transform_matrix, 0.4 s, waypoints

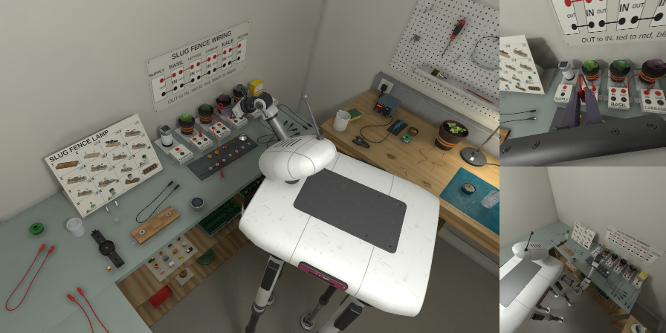R 632 -419 1143, 81 1 -58, 1 -100 -1, 10. Base. Camera 51 642 2166, 24 -61 -76, -88 -46 9
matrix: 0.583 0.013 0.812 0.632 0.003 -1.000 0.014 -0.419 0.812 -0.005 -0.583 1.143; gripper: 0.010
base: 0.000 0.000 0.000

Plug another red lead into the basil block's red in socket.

matrix: 0.555 -0.120 0.823 0.693 -0.070 -0.993 -0.098 -0.477 0.829 -0.003 -0.559 1.086; gripper: 0.000
